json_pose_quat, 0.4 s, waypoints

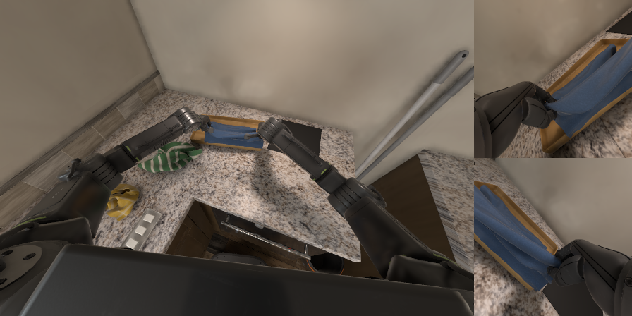R 622 -49 1014, 13 1 -99, 99 3 13, 0, tips 15 44 100, 20 52 107, 4 47 105, -10 41 102, -23 43 92. L 641 199 1014, 12 -1 -99, -99 7 -12, 0, tips 11 -45 100, 20 -51 106, 2 -52 107, -11 -42 102, -23 -44 91. Base. Head 6 54. Camera 128 8 1541, 58 6 -81, 10 -100 0
{"right": {"position": [0.622, -0.049, 1.014], "rotation": [0.043, 0.693, 0.718, 0.048], "gripper": 0.000, "thumb": [0.015, 0.044, 0.100], "index": [0.020, 0.052, 0.107], "middle": [0.004, 0.047, 0.105], "ring": [-0.010, 0.041, 0.102], "little": [-0.023, 0.043, 0.092]}, "left": {"position": [0.641, 0.199, 1.014], "rotation": [0.042, -0.679, 0.731, -0.045], "gripper": 0.000, "thumb": [0.011, -0.045, 0.100], "index": [0.020, -0.051, 0.106], "middle": [0.002, -0.052, 0.107], "ring": [-0.011, -0.042, 0.102], "little": [-0.023, -0.044, 0.091]}, "base": [0.000, 0.000, 0.000], "head": [0.100, 0.948]}

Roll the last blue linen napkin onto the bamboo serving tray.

{"right": {"rotation": [0.044, 0.692, 0.720, 0.044], "thumb": [0.018, 0.064, 0.087], "index": [0.016, 0.028, 0.096], "middle": [0.004, 0.038, 0.100], "ring": [-0.010, 0.042, 0.102], "little": [-0.023, 0.045, 0.092]}, "left": {"position": [0.640, 0.199, 1.015], "rotation": [0.039, -0.682, 0.729, -0.043], "thumb": [0.017, -0.065, 0.086], "index": [0.016, -0.028, 0.096], "middle": [0.004, -0.038, 0.101], "ring": [-0.011, -0.043, 0.102]}, "base": [0.005, 0.005, 0.011], "head": [0.097, 0.948]}
